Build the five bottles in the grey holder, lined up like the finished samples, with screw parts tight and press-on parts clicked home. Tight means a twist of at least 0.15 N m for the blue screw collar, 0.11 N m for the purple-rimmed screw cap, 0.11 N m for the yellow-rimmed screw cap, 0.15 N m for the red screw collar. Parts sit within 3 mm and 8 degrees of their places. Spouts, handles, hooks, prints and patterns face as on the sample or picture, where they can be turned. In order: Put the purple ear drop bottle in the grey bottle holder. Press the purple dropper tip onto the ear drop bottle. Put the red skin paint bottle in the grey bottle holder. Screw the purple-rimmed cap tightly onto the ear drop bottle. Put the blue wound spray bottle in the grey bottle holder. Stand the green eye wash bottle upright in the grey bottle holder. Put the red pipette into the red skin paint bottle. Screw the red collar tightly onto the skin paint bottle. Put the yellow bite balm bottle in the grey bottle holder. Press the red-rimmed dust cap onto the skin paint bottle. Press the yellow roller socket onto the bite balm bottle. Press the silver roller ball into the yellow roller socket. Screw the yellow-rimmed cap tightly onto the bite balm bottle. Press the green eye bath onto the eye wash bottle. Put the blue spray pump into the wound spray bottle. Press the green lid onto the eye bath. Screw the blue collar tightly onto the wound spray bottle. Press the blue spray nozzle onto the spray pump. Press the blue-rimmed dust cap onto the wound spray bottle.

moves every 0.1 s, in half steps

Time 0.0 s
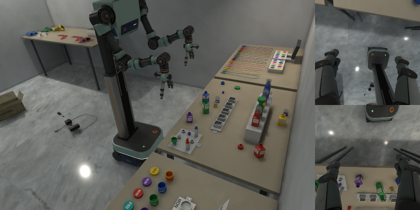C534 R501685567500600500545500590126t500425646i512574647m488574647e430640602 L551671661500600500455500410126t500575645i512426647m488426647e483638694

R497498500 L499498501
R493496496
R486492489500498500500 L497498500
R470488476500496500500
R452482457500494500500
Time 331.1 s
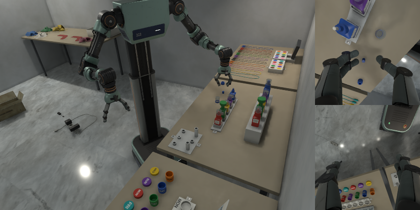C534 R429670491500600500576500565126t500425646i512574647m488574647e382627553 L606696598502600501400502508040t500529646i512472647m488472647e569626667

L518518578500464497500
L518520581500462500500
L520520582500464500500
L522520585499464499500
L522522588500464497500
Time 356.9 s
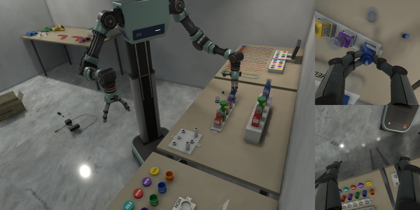C534 R429670491500600500576500565126t500425646i512574647m488574647e382627553 L619699580499600495525505597019t500519645i512482646m488482646e571630646

L501498501500614500500
L501498501500610500500
L501498499500612500500
L501498499500612500500
L500498500500614500500
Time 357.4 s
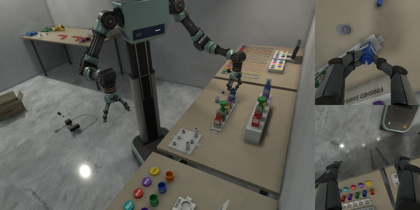C534 R429671491500600500576500565126t500425646i512574647m488574647e382627553 L619699579495600498596505529019t500519645i512482646m488482646e572630642

L499498499500614500500
L497498497499612499500
L497500500499606499500
L497498500500590500500
L497498500500564500500t500487495i500510497m500510497
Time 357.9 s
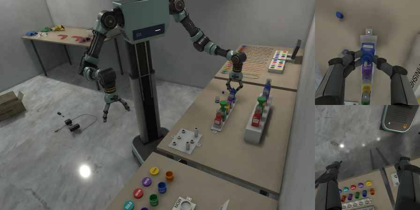C534 R429670491500600500576500565126t500425646i512574647m488574647e382627553 L619699579496600502581505442019t500519645i512482646m488482646e571630639

L499498501500532500500t500498500i500502500m500502500
Lt500501500i500499500m500499500
Lt500502500i500498500m500498500
Lt500503499i500497499m500496499
Lt500504500i500495500m500495500
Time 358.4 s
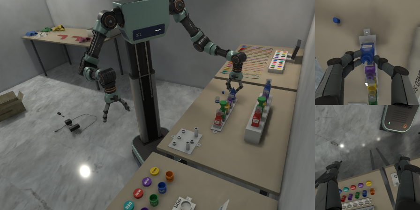C534 R429671491500600500576500565126t500425646i512574647m488574647e382627553 L619699579496600503576505435026t500522645i512479646m488479646e571630639

Lt500504500
hold
hold
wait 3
L499498501500490500500
L500498503500466500500
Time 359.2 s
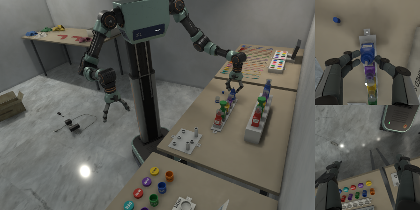C534 R429671491500600500576500565126t500425646i512574647m488574647e382627553 L619699579496600503577505437033t500526645i512476647m488476646e571630639

L500498503500438500500
L501498504500414500500
L501498504500400500500
L499498504500394500500
L497498506500390500500
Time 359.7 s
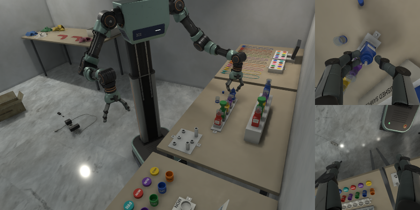C534 R429671491500600500576500565126t500425646i512574647m488574647e382627553 L619699579495600499599505511033t500526645i512476647m488476646e572630641

L497498506500392500500
L499498504500394500500
L497498503500392500500
L497498503500390500500
L497498503500392500500
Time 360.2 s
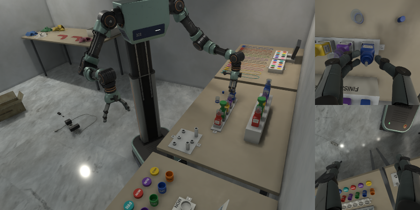C534 R429671491500600500576500565126t500425646i512574647m488574647e382627553 L619699580498600496545505589033t500526645i512476647m488476646e571630645

L496498504500392500500
L494498503500394500500
L496498501500392500500
L497498500500392500500
L496498499500390500500
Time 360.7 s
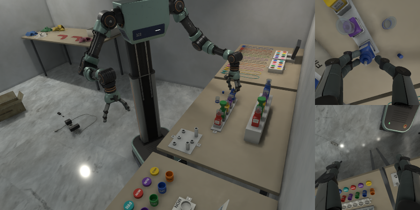C534 R429670491500600500576500565126t500425646i512574647m488574647e382627553 L618699580503600497449504586033t500526645i512476647m488476646e570631646

L496498499500392500500
L499498499500398500500t500495500i500505500m500505500
L500498500500416500500
L499498501500440500500t500495500i500506500m500505500
L499498501500470500500t500495500i500506500m500505500
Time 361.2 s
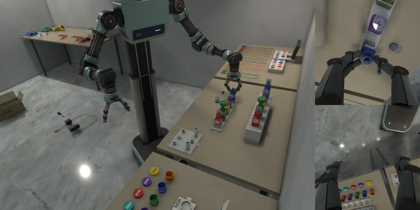C534 R429671491500600500576500565126t500425646i512574647m488574647e382627553 L618699579504600500402504522024t500521645i512480647m488480647e569632643

L499498501t500499500i500502500m500505500
Lt500494498i500505498m500504499
Lt500486494i500511496m500510496
Lt500478490i500516493m500515493
Lm500515494
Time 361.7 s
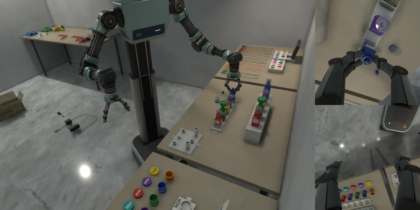C534 R429671491500600500576500565126t500425646i512574647m488574647e382627553 L618699579504600500402504518020t500520645i512482647m488482646e569632643

L499498501500506500500t500479491i500516494m500515494
L499498501500530500500
L499498504500558500500
L500498506500582500500
L501498504499598501500
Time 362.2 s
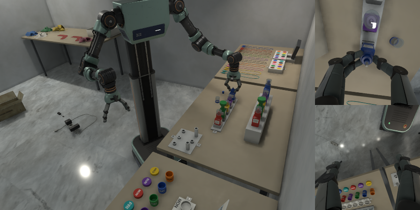C534 R429671491500600500576500565126t500425646i512574647m488574647e382627553 L618699580504600499415504553019t500519645i512482646m488482646e569632644

L501498504499606501500
L501498504500606500500
L500498503499606499500
L501498501500604500500
L501498501500604500500
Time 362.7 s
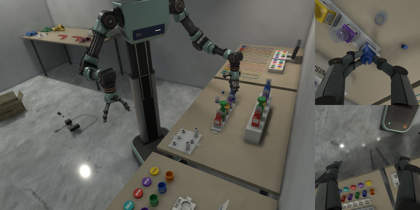C534 R429671491500600500576500565126t500425646i512574647m488574647e382627553 L618699580501600495487505599019t500519645i512482646m488482646e570631646

L503498500500604500500
L501498501500606500500
L501498501500604500500
L500498500500606500500
L501498499500600500500
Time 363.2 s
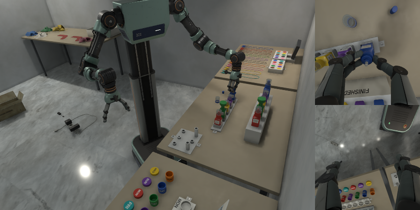C534 R429671491500600500576500565126t500425646i512574647m488574647e382627553 L619699580497600497580505560020t500519645i512482646m488482646e572630643

L500498500500586500500
L500498500500562500500
L499498501500534500500i500519493
Lm500511496
L499498504499504499500
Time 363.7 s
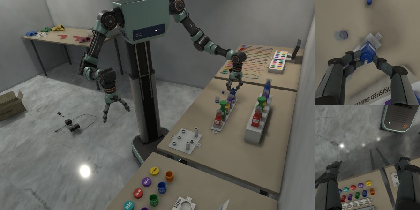C534 R429671491500600500576500565126t500425646i512574647m488574647e382627553 L619699579495600499598505517019t500518645i512480647m488485645e572630641

hold
hold
L497498503t500486495i500515495m500508498
L496498501t500496499i500504499m500502500
Lt500501500i500499500m500499500
Lt500502500i500498500m500497500
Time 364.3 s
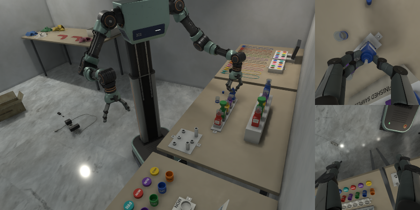C534 R429671491500600500576500565126t500425646i512574647m488574647e382627553 L619699579496600499598504517020t500520645i512479647m488485646e572630641

Lt500503500i500497500m500496500
Lt500504500i500496500m500494500
Lt500507500i500495499m500490500
Lt500505500m500493500
Li500498500m500495501
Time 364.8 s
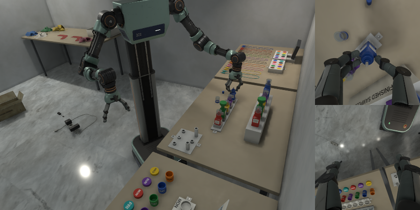C534 R429671491500600500576500565126t500425646i512574647m488574647e382627553 L619699579496600499599504516035t500527645i512473647m488475646e572630641

hold
hold
L499486501i500501500
L499472504500498500500t500496500i500505499m500504500
L490458516500486500500i500506499m500505500
L480454531499472501500t500496500i500506500m500505500
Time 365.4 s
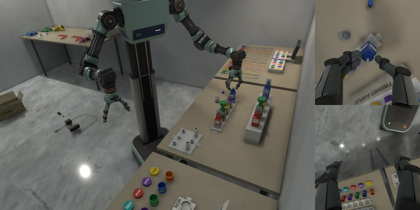C534 R429671491500600500576500565126t500425646i512574647m488574647e382627553 L619696579496600498598504518034t500526645i512475647m488475647e573629645

L465490552497454503500t500496500i500505500m500505500
L456530569497436503500t500496500i500504500m500505500
L464554578499426504500t500498500i500502500m500502500
L480558579497424506500t500491497i500507498m500507498
L494562582497426506500t500497499i500502499m500502499
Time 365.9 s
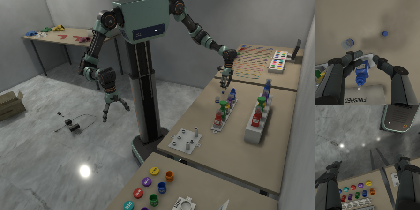C534 R429670491500600500576500565126t500425646i512574647m488574647e382627553 L610701597496600494571508570020t500519645i512482646m488482646e571625667

L504558578499436504500t500491497i500507498m500508498
L508548568497452503500t500503502i500498501m500498501
L510538555499466501500
L507522535499482501500
L503512523499492501500
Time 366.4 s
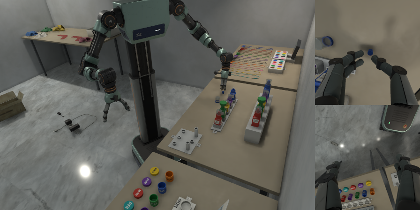C534 R429670491500600500576500565126t500425646i512574647m488574647e382627553 L611713613496599490538510592017t500518645i512483646m488484646e571620676

L501506513500498500500
hold
hold
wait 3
L497498500
hold
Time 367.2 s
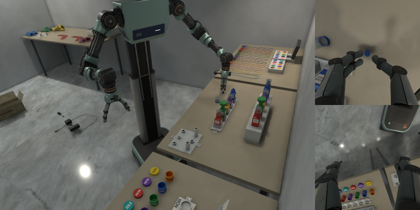C534 R429670491500600500576500565126t500425646i512574647m488574647e382627553 L612714615496599490536511593019t500519646i512482646m488483646e570620676

L499498499
hold
L499498501
hold
L497504503500494500500
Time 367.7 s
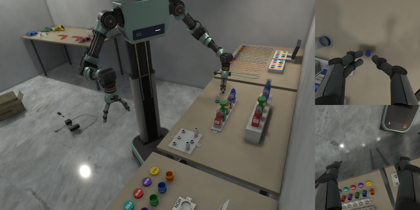C534 R429670491500600500576500565126t500425646i512574647m488574647e382627553 L612714614496599490536511593019t500519646i512482646m488483646e570620676

L499510501500490500500
L500520503500488500500
L500528503501490499500t500496500i500504500m500504500
L497526503501494499500t500495500
L499518501t500495500i500504500m500505500
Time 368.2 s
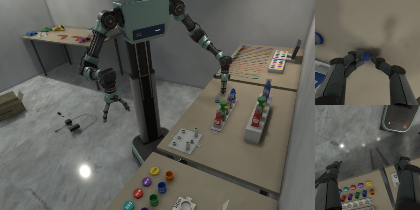C534 R429670491500600500576500565126t500425646i512574647m488574647e382627553 L612720615497600491528510595013t500515646i512485646m488485646e568624673

L499508501t500495500i500504500m500505500
Lt500495500i500504500m500505500
Lt500499500i500505500m500505500
Lt500498499i500501499m500502499
Lt500493497i500504498m500505498
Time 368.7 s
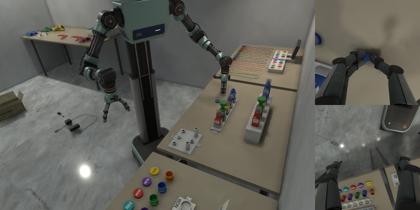C534 R429670491500600500576500565126t500425646i512574647m488574647e382627553 L612721614497600491528510595007t500513646i512488647m488489647e567625672

Lt500488495i500506497m500507497
Lt500487494i500508497m500508496
Li500509497m500508497
L499496501t500489495
L499486501i500510496
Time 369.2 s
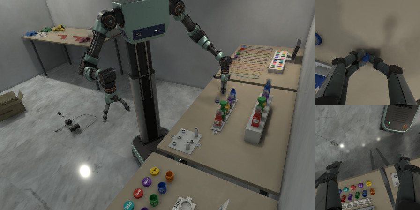C534 R429670491500600500576500565126t500425646i512574647m488574647e382627553 L612721614497600491528510595004t500510645i512488646m488490646e567625672

L500470500
L501444496500498500500
L503418489
L504408473499498501500
L507408456499496501500
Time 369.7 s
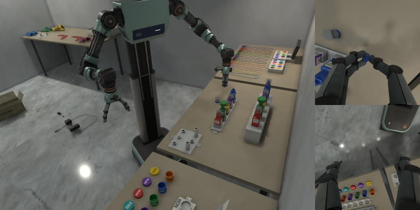C534 R429670491500600500576500565126t500425646i512574647m488574647e382627553 L613703610497599490527510596004t500510645i512488646m488490646e575615678

L513418436
L517428421500496500500
L517444410
L516456411500498500500
L514470421500498500500t500493497i500507497m500505498
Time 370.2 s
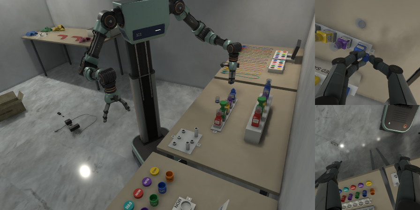C534 R430671491500600500576500565126t500425646i512574647m488574647e382627553 L617687588497599490524510597004t500510645i512488646m488490646e578620664

L511482438
L507496459
L503504480
L500504494
L499500499
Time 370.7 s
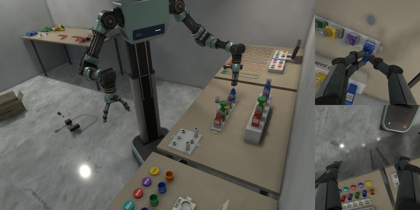C534 R429671491500600500576500565126t500425646i512574647m488574647e382627553 L619687580497599490523510597004t500511645i512488646m488490646e576625652

hold
hold
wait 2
L500498503
L501498504
hold
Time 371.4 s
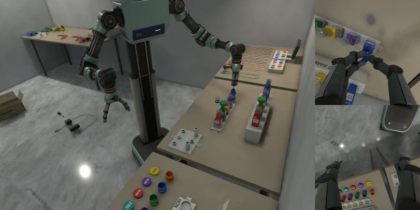C534 R429670491500600500576500565126t500425646i512574647m488574647e382627553 L619687580497599490524510597004t500511645i512488646m488490646e576625652

hold
hold
L499502501t500489495i500510496m500508496
L499508501t500487494i500512495m500510496
L499512501t500486494
L499516501
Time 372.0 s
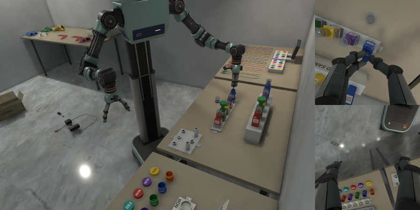C534 R429670491500600500576500565126t500425646i512574647m488574647e382627553 L619689580497599490524510597003t500510645i512489646m488491646e576626651

L499518501
L499516501
L499522504t500485493i500513495m500511496
L499528504500498500500t500483492i500515494m500512495
L500528503t500481490i500516493m500513494
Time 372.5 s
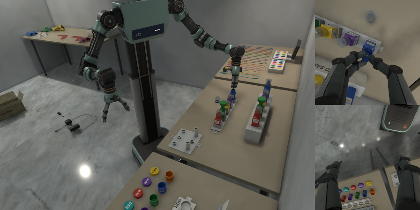C534 R429671491500600500576500565126t500425646i512574647m488574647e383627553 L619691580498599489523511597003t500510645i512489645m488491646e575627650

L500530503t500481490i500515494m500514494
hold
Lm500513494
L499524501501500501500
hold
L500522503
L500516503
L499510501t500486493i500512496m500510496
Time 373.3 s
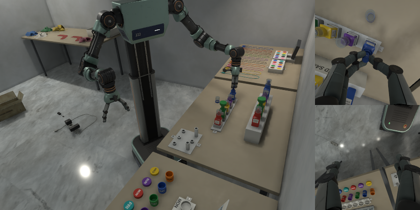C534 R429671491500600500576500565126t500425646i512574647m488574647e383627553 L619692580498599489523511597002t500510644i512489645m488492645e574627650

L499504501t500495498i500504499m500503499
L499502501t500501500i500499500m500499500
L499502501t500502500i500498500m500498500
Lt500503500i500497500m500497500
Li500497500m500497500
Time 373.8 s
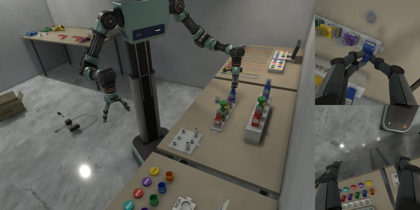C534 R429670491500600500576500565126t500425646i512574647m488574647e382627553 L619692580498599490523510597007t500513644i512486646m488490645e574627650

L497500503t500502500i500497500m500497500
Lm500498500
L499496501t500502500m500497500
L499488501t500503500m500496500
L499480501t500503501i500499501m500496501
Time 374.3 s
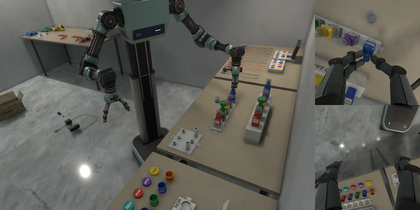C534 R429670491500600500576500565126t500425646i512574647m488574647e382627553 L619691580498599490523510597014t500516645i512484646m488486645e574627650

L500468503t500503501m500497501
L500462503i500499501m500498501
L499468501
L499478501
L499488501m500499500
